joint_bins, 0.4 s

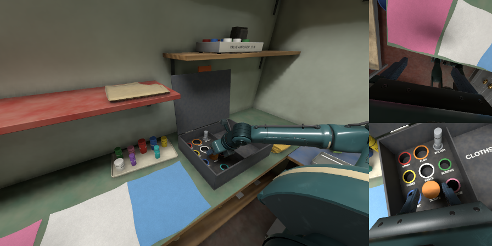R joints 67 94 -84 124 54 -50 -128, 425 -426 72, 57 -8 -82, -14 -99 0, 57. L joints 110 70 -91 129 -73 100 -120, 330 269 210, 0 0 -100, 0 -100 0, 110. Torso joints 365. Base. Head -33 30. Camera 105 -49 496, 73 -47 -50, -55 -84 0

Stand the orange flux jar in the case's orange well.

128 127 128 127 128 128 128 132 128 128 128 128 128 128 128 255 128 128 128 128 128 128
